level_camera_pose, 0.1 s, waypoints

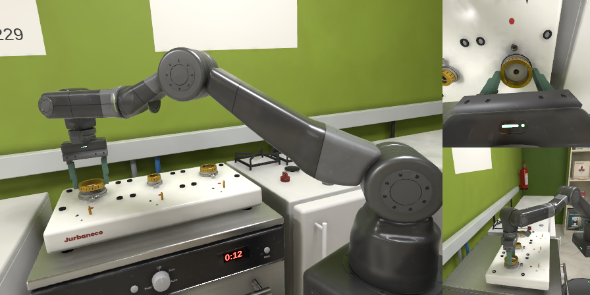R -387 255 775, 0 100 0, -94 0 -35, 69. Base. Camera 1215, -1 23 97, 100 7 0
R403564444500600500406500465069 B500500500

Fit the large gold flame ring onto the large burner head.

R403565444500600500406500465059 B501500500
